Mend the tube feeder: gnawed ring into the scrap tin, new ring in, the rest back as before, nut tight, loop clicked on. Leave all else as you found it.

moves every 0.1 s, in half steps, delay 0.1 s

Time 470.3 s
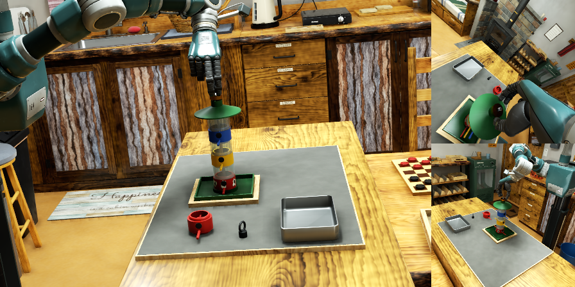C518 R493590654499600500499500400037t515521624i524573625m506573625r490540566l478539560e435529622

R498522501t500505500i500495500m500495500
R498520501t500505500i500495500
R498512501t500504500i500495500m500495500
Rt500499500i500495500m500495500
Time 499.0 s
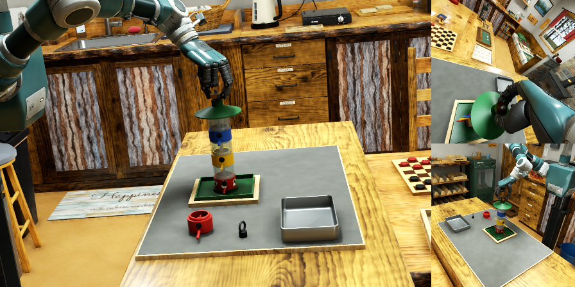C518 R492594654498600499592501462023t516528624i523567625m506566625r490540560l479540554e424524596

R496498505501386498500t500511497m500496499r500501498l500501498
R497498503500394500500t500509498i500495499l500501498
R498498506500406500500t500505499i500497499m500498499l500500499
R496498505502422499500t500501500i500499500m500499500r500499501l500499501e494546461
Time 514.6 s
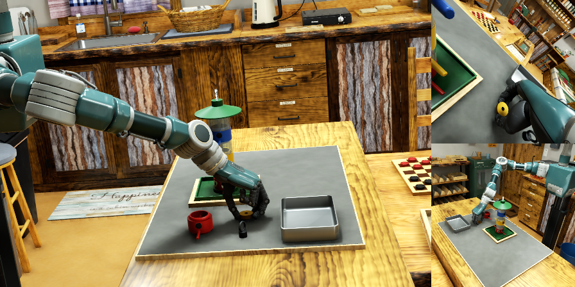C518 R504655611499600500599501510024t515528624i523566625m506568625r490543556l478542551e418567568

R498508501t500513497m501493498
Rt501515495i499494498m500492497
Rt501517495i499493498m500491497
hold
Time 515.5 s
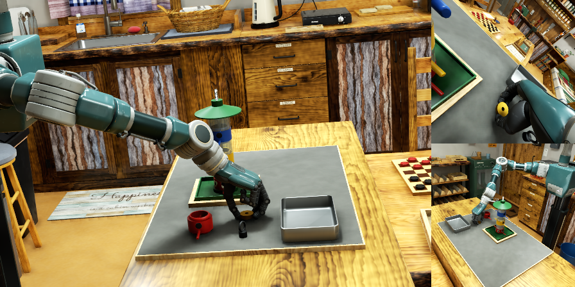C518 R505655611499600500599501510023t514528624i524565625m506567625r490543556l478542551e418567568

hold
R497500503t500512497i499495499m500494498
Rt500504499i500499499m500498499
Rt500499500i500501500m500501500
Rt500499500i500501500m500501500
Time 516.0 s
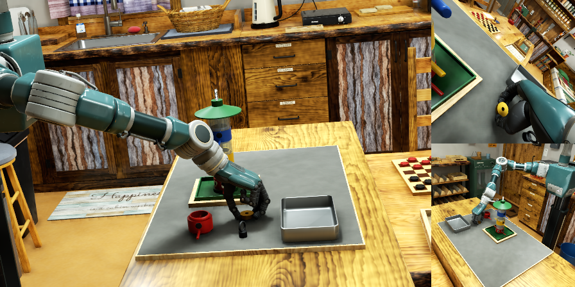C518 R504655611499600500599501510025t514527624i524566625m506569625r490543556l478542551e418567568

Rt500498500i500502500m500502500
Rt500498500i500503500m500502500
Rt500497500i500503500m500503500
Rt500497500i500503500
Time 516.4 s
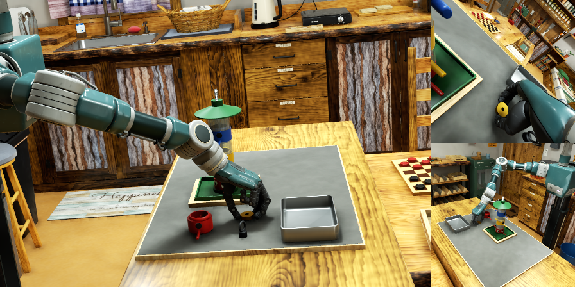C518 R504655611499600500599501510029t514525624i524568625m506571625r490543556l478542551e418567568

R498496501t500496500i500503500m500503500
R496484501t500496500i500503500m500503500
R495464503498500499500t500498500m500501500r500499501l500499501
R496434505r500499502l500500503
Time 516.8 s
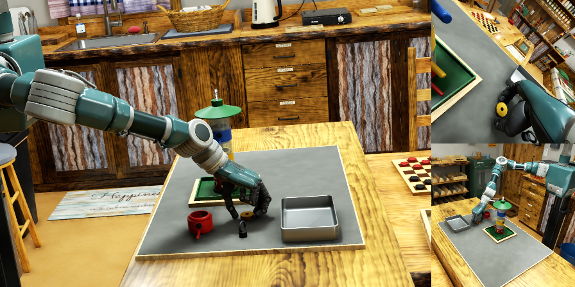C518 R504652611499600500599501510036t514521624i524572625m506574625r490543556l478542551e418566567

R495408509t501500501i500501501r500498506l501498505
R494394515t501499501r500499504l500499503
R492390523r500499507l501498504
R491392533e489448501
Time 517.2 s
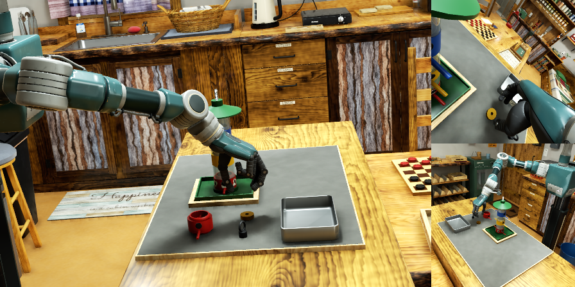C518 R503633613500600499599501510038t515520624i524573626m506573625r490541562l478540556e414557565

R488396542r500499503l501499503e495446509
R485400554r500500501
R483404564r500500501
R481410569
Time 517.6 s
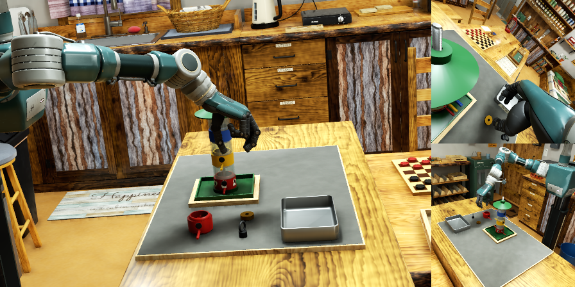C518 R501612623500600499599501510038t515520624i524573626m506573625r490540566l479539559e414547568

R480414573
R479418577
R478420581
R477424583
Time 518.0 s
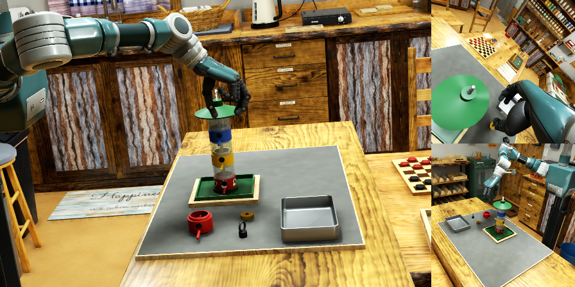C518 R497596638499600499599501510038t515520624i524573626m506573625r490540566l479539559e416538574

R478430581e513454543
R480448573
R484470558
R488504536
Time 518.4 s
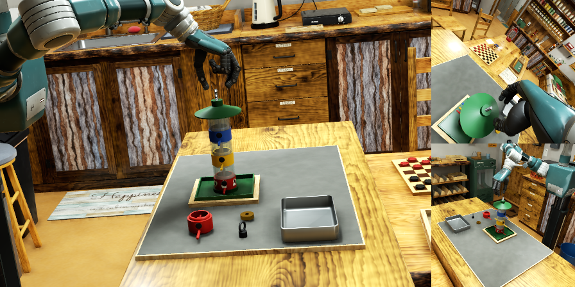C518 R494585652499600499599501510038t515520624i524573626m506573625r490540566l479539559e419530582

R493530517
R496544507
R499538504
R497522503
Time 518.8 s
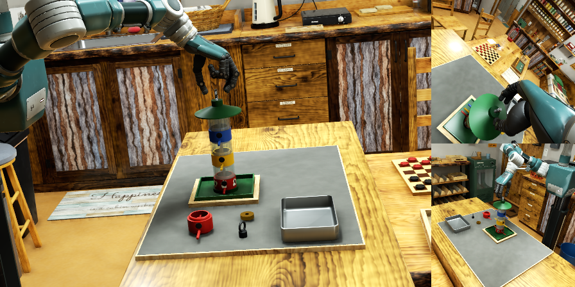C518 R493592654499600499599501510038t515520624i524573626m506573625r490540566l479539559e421533583

hold
hold
hold
hold
hold
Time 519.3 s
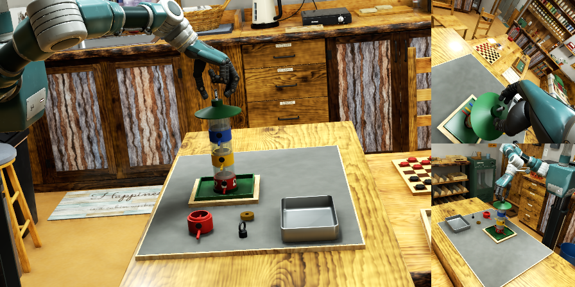C518 R493593654499600499599501510038t515520624i524573626m506573625r490540566l479539559e421533583

hold
hold
R499498504
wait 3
R498510501
R498520501502500501500t500503500i500496500m501498501
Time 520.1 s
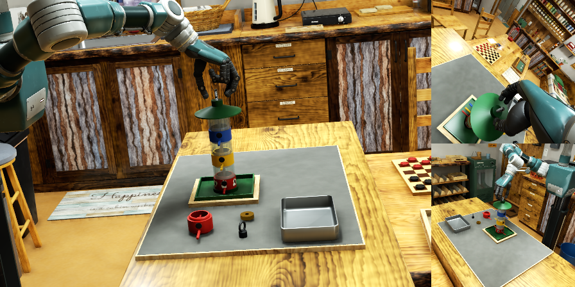C518 R493593654499600499599501510038t515520624i524573626m506573625r490540566l479539559e422533583

R498526501t500509500i500494500m501493501
R497522503t500505500i500494500m500490500
R497514503t500505500i500494500m500494500
Rt500501500i500498500m500499500
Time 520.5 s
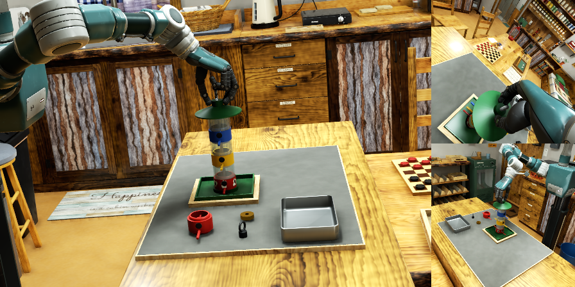C518 R493598654499600500599501510024t515526625i524566626m506565625r490540566l479539559e422535583

Rt501507499i500497499m500499499r500500499
Rt501512497i499495498m500496498r500500497l500501498
Rt501515496i499494498m500494498l501500497
Rr500500497l501501497
Rt501510498i499496499m500496499r500500497l501501498
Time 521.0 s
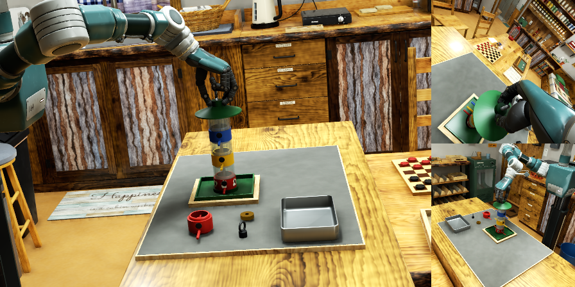C518 R493598654499600500599501510021t515528624i524564625m507564625r490540563l479539557e422535583

Rr500500497l501501498
Rr500500497l500500498
Rr500500497l500500498
hold
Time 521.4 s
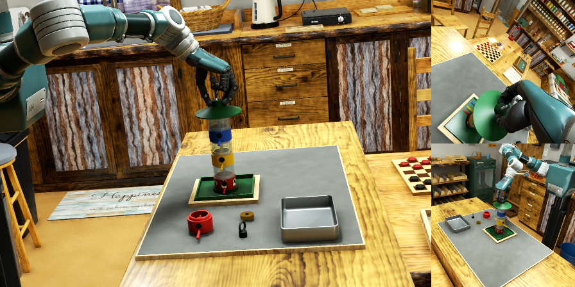C518 R493598654499600500599501510021t515528625i523564625m507564625r490540560l479540554e422535583

R499492504t501510497r500501497l500501498
R499478504
R499454504
R498430501t501512497i500495499m499496499r500501499l500501499e484468504
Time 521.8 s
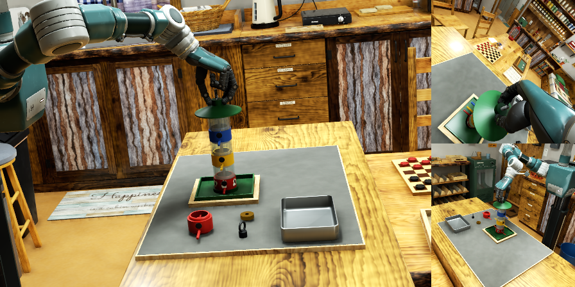C518 R493596654499600500599501510021t515528624i523564625m507564625r490541557l478541552e422535583

R499416504t501513497m499495499e485464508
R502416509t501514496i499494498m499494498r500502499
R515434523500504500500i499493498
R531460546500508500500
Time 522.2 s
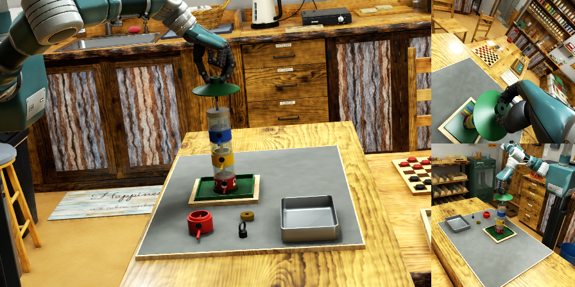C518 R494580655499600500599501510020t515529624i524564625m506564625r490543556l478542551e420527586

R543490570500512500500
R549518586498514499500
R542544588498516499500
R529564585501518498500
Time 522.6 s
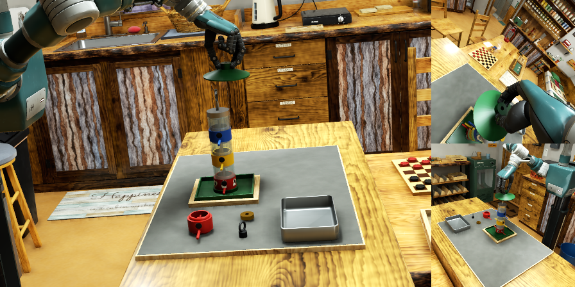C518 R503579669499600500600501502020t515529624i524564625m506564625r490543556l478542551e430527603

R514578576501518498500
R506588570501518498500
R499594564500516500500e530534572
R494598561500516500500
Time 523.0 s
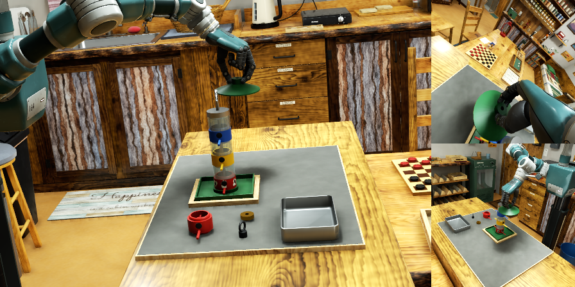C518 R506596683499600500599501489020t515529624i524564625m506564625r490543556l478542551e437534618

R489598555501514498500
R489602549501512498500e528566551
R491604539500510500500e530592535
R494608531500510500500e529616522
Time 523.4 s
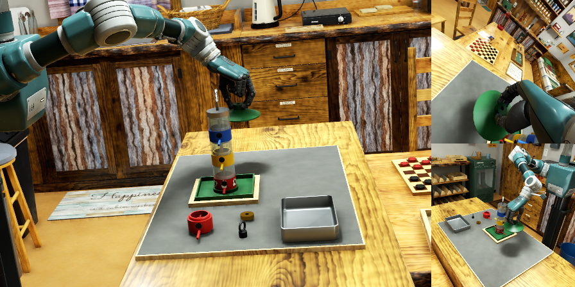C518 R505616694499600500598501480020t515529624i524564625m506564625r490543556l478542551e442546629

R494612521e524626513
R494612515501504498500e514628508
R496602507
R497586503e498606501
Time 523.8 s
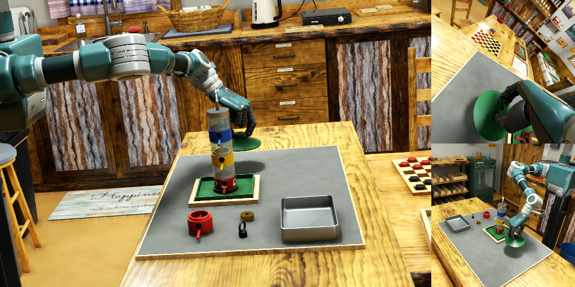C518 R504639698499600500597501476020t515529624i524564625m506564625r490543556l478542551e445569631

R498560501e494590498
R496544499e494568500
R498520499e497530503
R498508499500500500500
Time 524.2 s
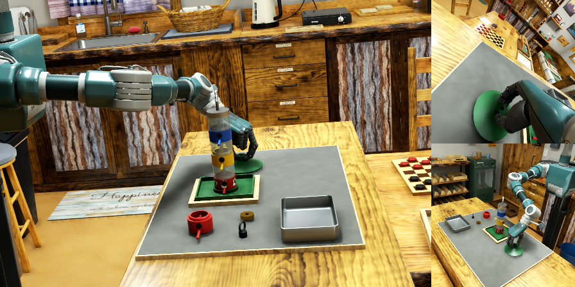C518 R504650698499600501597501475020t515529624i524564625m506564625r490543556l478542551e444582630

hold
hold
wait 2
R498502501t500507498i499497499m500497499
Rt500501500i500500501m500499500
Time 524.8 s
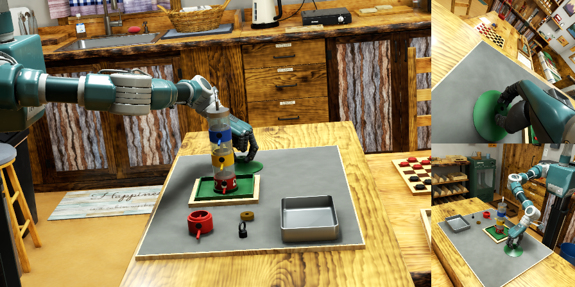C518 R504651698500600500597500475020t515528624i524564625m505564625r490543556l478542551e444583630

Rt500499500i500501500m500501500
Rt500499500i500502500m500502500
Rt500498499i500502499m500503500
Rt500498500i500503500m500504501
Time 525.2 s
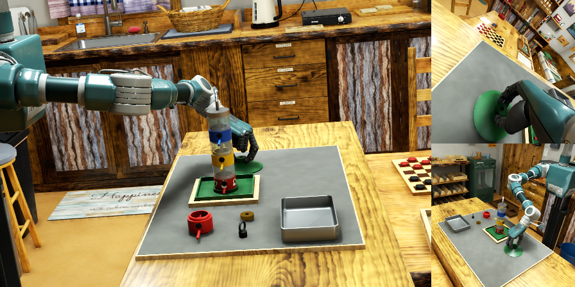C518 R504651698499600500597501475024t515526624i524566625m505565624r490543556l478542551e444583630

Rt500497500i500503500m500505501
Rt500498500
R498490501t500496500i500505500m500507500r500498502l500499502
R498472501i500505500m500507500r500499504l501498503e499504496
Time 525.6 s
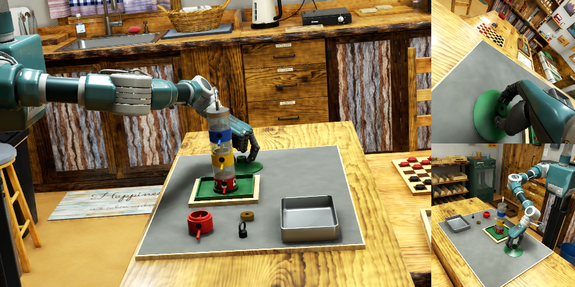C518 R504651698499600500597501475032t514523624i524569625m506571625r490543556l478542551e444583630

R492454498t500495500i500506500r500499503l501498505e498502483
R480448490504500499500t501491500i500509500m501508500r500499506l500499504
R456450480509500496500t501487500i500513500m501511500
R427462464518500496500t500486500i500514500m501513500r500499505l500500502
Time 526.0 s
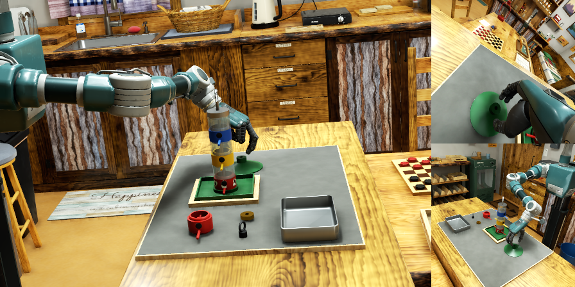C518 R500641697500600503597501475052t515513624i524580625m506581625r490541563l478540556e444581623

R403476453522500496500t500490500i500510500m500509500r500500502
R394484448526500495500r500500502l501500502
R390488447526498495500
R391490445526498495500
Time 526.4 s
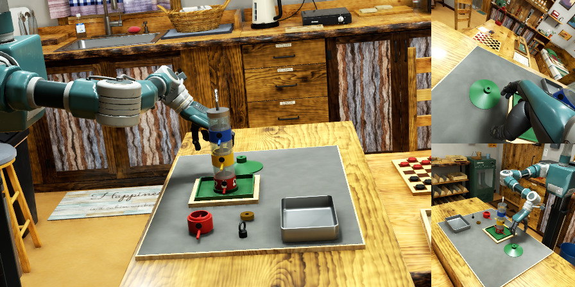C518 R480637687504598520597501476071t515504624i524590625m506590625r490540566l479539558e439582601

R398490439529498493500l500500501
R408488427533498494500
R429488412535498493500
R455488399538500492500
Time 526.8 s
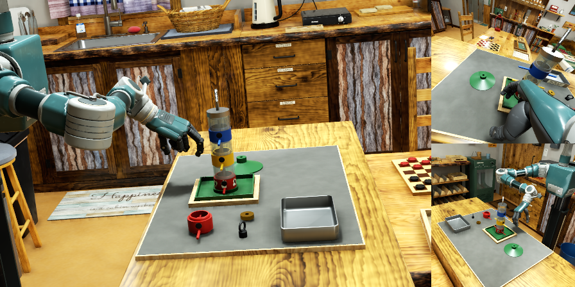C518 R462634673509591541597501477072t515503624i524590625m506590625r490540566l479539559e424586576

R490488394538500492500
R521488392535498493500
R547488397531498494500
R560492402527498493500
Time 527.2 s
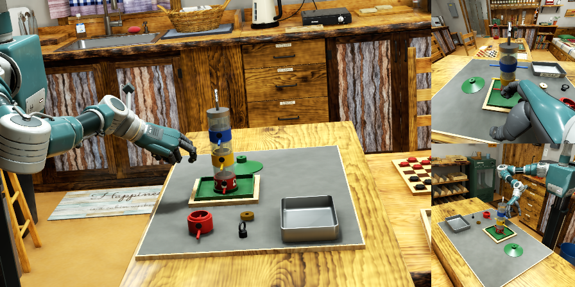C518 R465631652513578562598501478072t515503624i524590625m506590625r490540566l479539559e397584554

R566492408527500493500
R568494411526500495500
R568500427524500494500
R563512457521500493500
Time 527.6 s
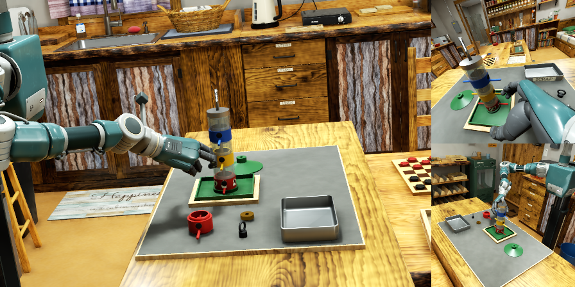C518 R479630634516565575598501478072t515503624i524590625m506590625r490540566l479539559e388580550

R554530498516500494500
R544548537511500497500
R530550556
R517538552502500499500
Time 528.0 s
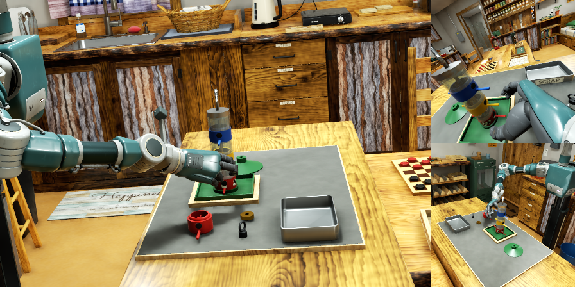C518 R489638638517558580598501479072t515503624i524590625m506590625r490540566l479539559e395588555

R508520533
R500510515
hold
hold
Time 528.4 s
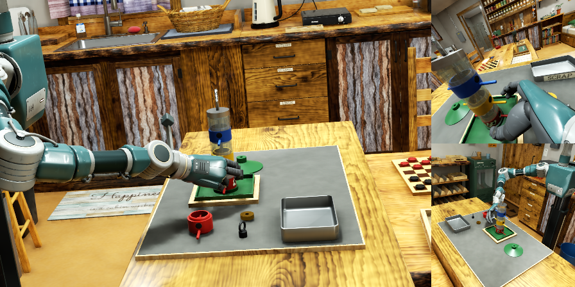C518 R490641642517557580598500479072t515503624i524590625m506590625r490540566l479539559e397593557

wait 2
R500498516
R502498530
R507498543
R508500546t500504500i500497500m500497500
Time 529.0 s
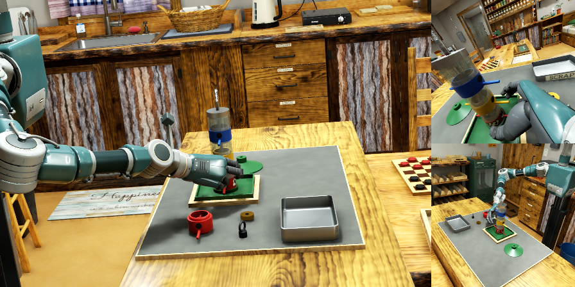C518 R490641645517557580598500479072t515503624i524590625m506590625r490540566l479539559e398595558

R507500543t500510500i500492500m500492500
R505498535t500513500i500488500m500488500
R501498519t500501500i500498500m500496500
Rt500506500i500498500m500498500r500500499
